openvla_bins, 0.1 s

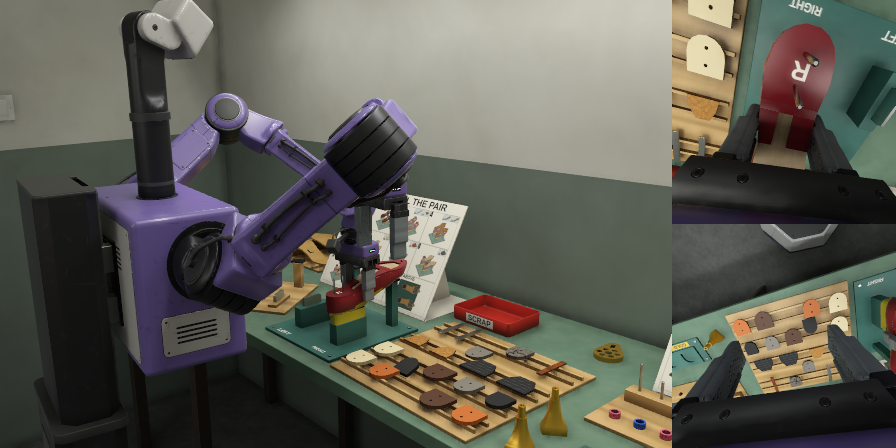R 79 37 1202, 3 97 23, -52 -19 84, 94. L 50 154 1541, 4 97 25, -68 -15 71, 53. Base. Camera 621, -3 -97 -23

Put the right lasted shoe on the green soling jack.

128 128 128 128 128 128 255 128 126 128 128 128 128 117 128 128 128
